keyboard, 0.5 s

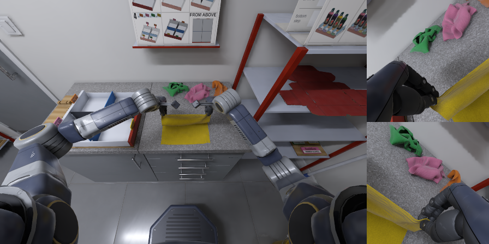R 129 518 459, 0 100 6, -5 -6 100, 0, tips 15 42 124, 23 49 125, 5 49 124, -10 43 56, -22 42 51. L -104 519 460, 0 100 5, -10 5 -99, 0, tips 18 -44 125, 26 -51 126, 6 -43 122, -10 -43 56, -22 -42 51. Base. Head 0 52. Camera 635, 0 79 61, 100 0 0

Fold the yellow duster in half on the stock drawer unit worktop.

R> f29 w50 L> f29 w49
